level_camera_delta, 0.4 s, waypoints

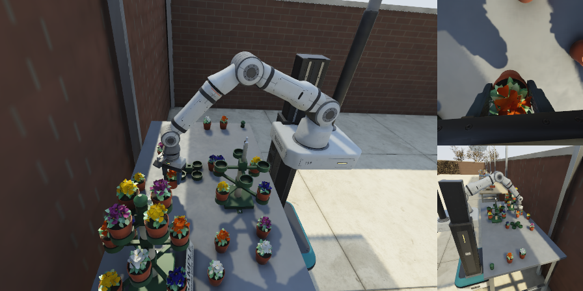R -152 685 740, 0 100 0, -94 0 34, 53. Base. Camera 1506, 4 55 83, 100 -7 0

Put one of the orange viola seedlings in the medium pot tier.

R597371489501519500497 B500500500
